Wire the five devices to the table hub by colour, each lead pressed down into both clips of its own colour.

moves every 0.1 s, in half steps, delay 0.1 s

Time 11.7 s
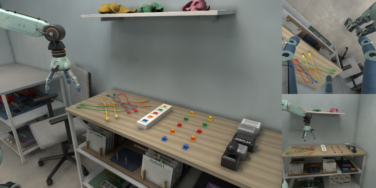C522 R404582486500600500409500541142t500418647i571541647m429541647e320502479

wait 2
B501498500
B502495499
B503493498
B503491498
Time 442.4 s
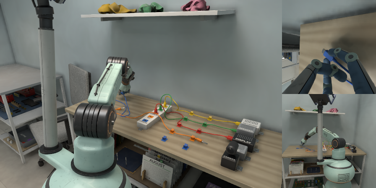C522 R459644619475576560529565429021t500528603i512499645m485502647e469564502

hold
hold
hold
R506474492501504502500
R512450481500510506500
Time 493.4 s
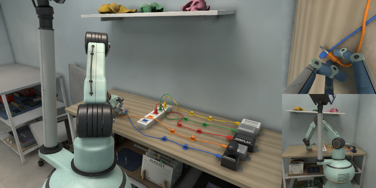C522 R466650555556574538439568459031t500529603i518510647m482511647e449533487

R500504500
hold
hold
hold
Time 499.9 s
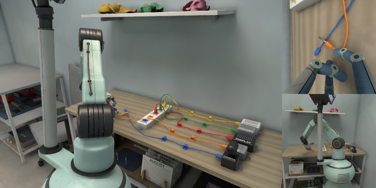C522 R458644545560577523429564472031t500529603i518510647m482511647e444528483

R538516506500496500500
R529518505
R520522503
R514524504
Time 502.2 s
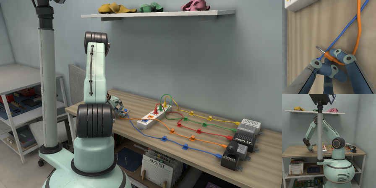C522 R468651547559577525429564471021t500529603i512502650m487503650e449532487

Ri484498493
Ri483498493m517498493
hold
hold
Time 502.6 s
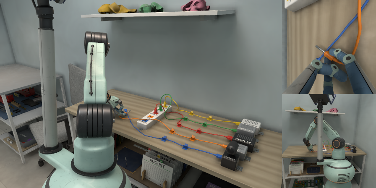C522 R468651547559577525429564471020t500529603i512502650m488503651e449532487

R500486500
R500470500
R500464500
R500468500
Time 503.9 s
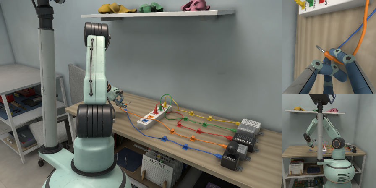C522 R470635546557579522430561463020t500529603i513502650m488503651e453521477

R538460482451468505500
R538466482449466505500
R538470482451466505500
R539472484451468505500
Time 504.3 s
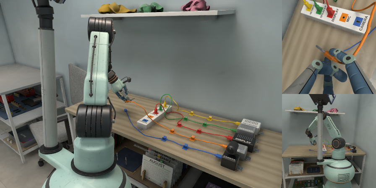C522 R478625541551586505442538428020t500529603i513502650m488503651e459517473

R538474487451468505500
R538476487451468505500
R538478487451468505500
R538482489451466505500
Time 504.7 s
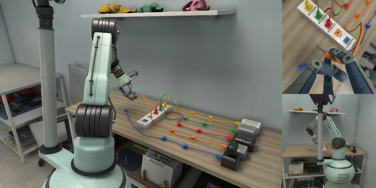C522 R486619538549586485461506408020t500529603i513502650m488503651e462519475

R539484490451466505500
R542484492451466505500
R542484492451468505500
R542488492451468505500
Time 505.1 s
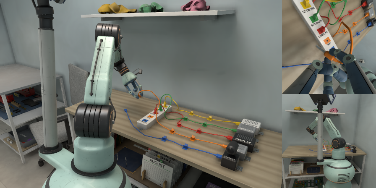C522 R495615535551579467487469406020t500529603i512502650m488503651e465525480

R544490493451466505500
R547492496453468504500
R549492495451468505500
R549494495451466505500
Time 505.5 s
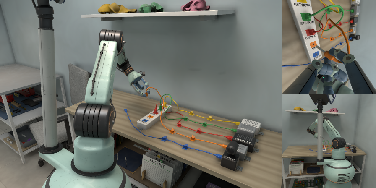C522 R505612533558566453510437423020t500529603i512502650m488503651e467532486

R553496494451466505500
R549508489451466505500
R536522483455470503500
R496540476471480502500
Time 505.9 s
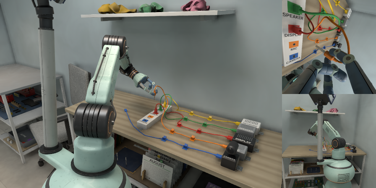C522 R516612531569550447529415456020t500529603i512502650m488503651e469537489

R459554474488490502500
R450558479
R460558484500500500500
R478554491
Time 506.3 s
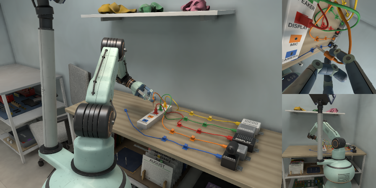C522 R511622526573544448533410472020t500529603i512502650m488503651e466540492

R490546495
R495526498
R497510499
hold
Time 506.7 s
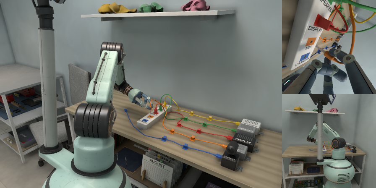C522 R508631525573543448533410472020t500529603i512502650m488503651e465545495

hold
R503504501500496500500
R505510502500494500500
R503512503500496500500
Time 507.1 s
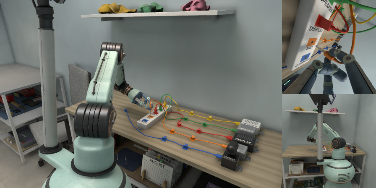C522 R508632525574544449533410472020t500529603i512502650m488503651e465545495

R500512500
R500512500
R500512500
R500512500
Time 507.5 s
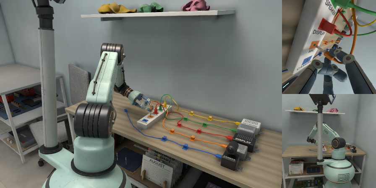C522 R509635525575544450534410472020t500529603i512502650m488503651e465547495

R500510500
R500506500
hold
hold
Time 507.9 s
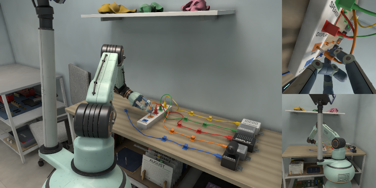C522 R509637525575544450534410472020t500529603i512502650m488503651e465548496

hold
R500506500
R500510500
R500512500
R500512500
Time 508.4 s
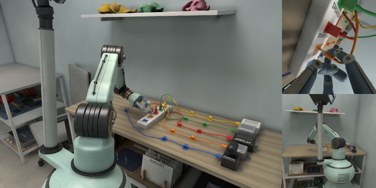C522 R508638525575544450534410472020t500529603i513502650m488504651e465549497

R500514500
R500516500
R500518500
R501520497
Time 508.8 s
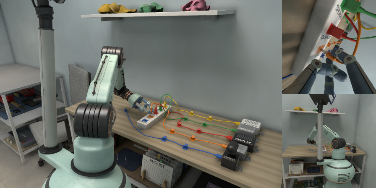C522 R508640526575543450534410472023t500529603i513507651m488508651e465550497

hold
hold
R502504499
hold
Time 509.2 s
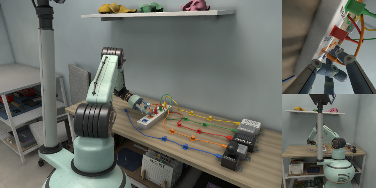C522 R508641525575543450534410472022t500529603i513505651m488507651e465552498

hold
Ri501502499m498501499
Ri506504499m494504499
R501504497i510507499m490506499
Ri508506499m492504499
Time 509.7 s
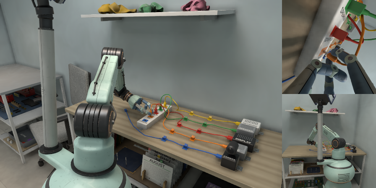C522 R508642526575544450534410472025t500529603i515507650m486509651e465552498

Ri501502499m498500499
Ri498499498m502498498
Ri497499498
Rm502499498
hold
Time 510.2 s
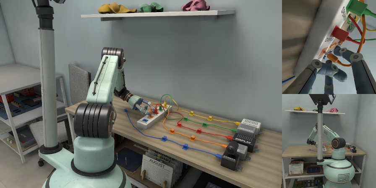C522 R508642525575544450534410472031t500529603i518510647m482510648e465552498

Ri500500499m500500499
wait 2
R503486501507502513500
R503474501513504525500
R504470501516504528500
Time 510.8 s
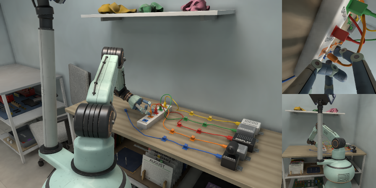C522 R508641525573547450537412471030t500529603i518510646m482510647e465549497

R504474501514504527500
R503482501509502518500
hold
hold
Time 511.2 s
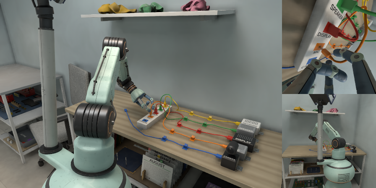C522 R509636526562564454551423462031t500529603i518510646m482510647e469539490

hold
Ri495498501m504498500
Ri487493498m514492497
Ri487493497
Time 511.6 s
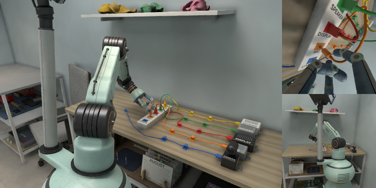C522 R509636526561564454552423462030t500529603i517510647m483510647e469538490

Rm511494497
Ri488494496m515491494
Ri483492493m516491493
hold
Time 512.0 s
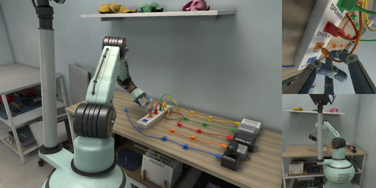C522 R509636526561564454551423462018t500529603i510504647m490505647e469538490

Rm516493492
Rt500500499
Ri484495491m517494491
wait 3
R501506497
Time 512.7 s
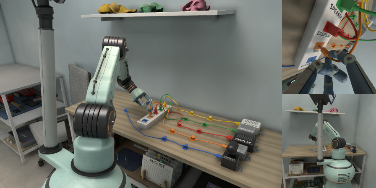C522 R509636526561564454551423462016t500529602i509503648m490503648e469538490

R501510497
R500514500
R500516500
R500518500
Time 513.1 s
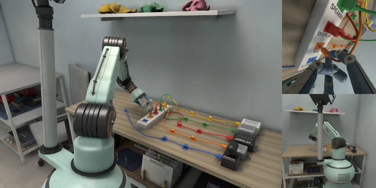C522 R509636525562564454551423462017t500529602i509504648m491505648e469539490

R500520500
R500522500
R502526499
R502528499t500500501
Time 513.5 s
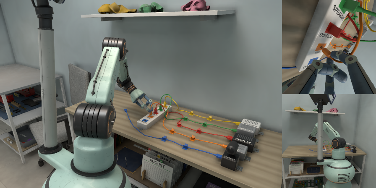C522 R508638526562564454551423462019t500529602i509507648m491508649e469540491

R502522499
R500518500i484492491m517491491
R500522500
R502524499
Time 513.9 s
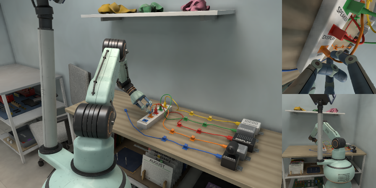C522 R508640526562564454551423462020t500529603i509508648m491508649e469541492

R502524499
R504520499
R506516498
R505512496t500500499
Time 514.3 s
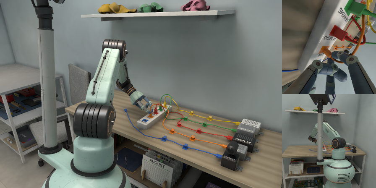C522 R508640526562563454551423462022t500529603i509510648m491511649e468542492

R505508496
R506506498
R506506498
Rt500500501i484492491m517491491
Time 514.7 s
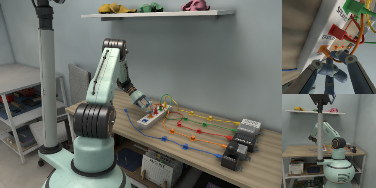C522 R508639526562564454551423462019t500529602i509506648m491507649e469541492

R502510499
hold
Ri502502499m500501499
Ri511506500m489506500
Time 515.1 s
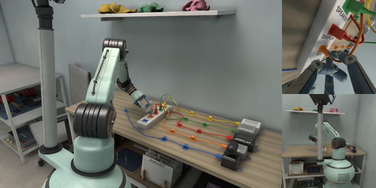C522 R508639526562564454551423462018t500529603i509506648m491507649e469541492

Rt500500499i511505499m489505499
Ri512505499m488504499
Ri505502500m495501500
Ri500500501m500499500
